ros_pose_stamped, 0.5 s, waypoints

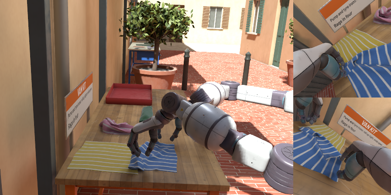R 848 -157 899, 20 -1 -98, 98 -2 20, 43, tips 21 28 153, 30 90 154, 6 92 154. L 961 94 928, 1 0 -100, -99 14 -1, 17, tips 21 -39 153, 30 -76 154, 6 -77 154. Base. Camera 964 1219 1459, -1 -97 -26, -100 -1 4
right_pose: {position: {x: 0.8481, y: -0.1568, z: 0.8985}, orientation: {x: 0.709, y: 0.698, z: 0.069, w: 0.071}}
right_gripper: {position: 0.0428}
right_thumb: {thumb_x: 0.0214, thumb_y: 0.0276, thumb_z: 0.1527}
right_index: {index_x: 0.0299, index_y: 0.0898, index_z: 0.1542}
right_middle: {middle_x: 0.0059, middle_y: 0.0918, middle_z: 0.1541}
left_pose: {position: {x: 0.9612, y: 0.0937, z: 0.9284}, orientation: {x: -0.657, y: 0.754, z: -0.003, w: 0.007}}
left_gripper: {position: 0.0168}
left_thumb: {thumb_x: 0.0211, thumb_y: -0.0394, thumb_z: 0.1531}
left_index: {index_x: 0.0299, index_y: -0.0765, index_z: 0.1544}
left_middle: {middle_x: 0.0059, middle_y: -0.0767, middle_z: 0.1542}
base: {forward: 0.0000, left: 0.0000, turn_left: 0.000}

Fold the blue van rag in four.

right_pose: {position: {x: 0.8471, y: -0.1549, z: 0.8980}, orientation: {x: 0.714, y: 0.698, z: 0.042, w: 0.041}}
right_gripper: {position: 0.0396}
right_thumb: {thumb_x: 0.0212, thumb_y: 0.0277, thumb_z: 0.1530}
right_index: {index_x: 0.0299, index_y: 0.0884, index_z: 0.1542}
right_middle: {middle_x: 0.0059, middle_y: 0.0896, middle_z: 0.1541}
left_pose: {position: {x: 0.9394, y: 0.0920, z: 0.9285}, orientation: {x: -0.657, y: 0.754, z: -0.002, w: 0.007}}
left_gripper: {position: 0.0340}
left_thumb: {thumb_x: 0.0209, thumb_y: -0.0298, thumb_z: 0.1531}
left_index: {index_x: 0.0299, index_y: -0.0861, index_z: 0.1543}
left_middle: {middle_x: 0.0058, middle_y: -0.0864, middle_z: 0.1542}
base: {forward: 0.0000, left: -0.0002, turn_left: 0.000}
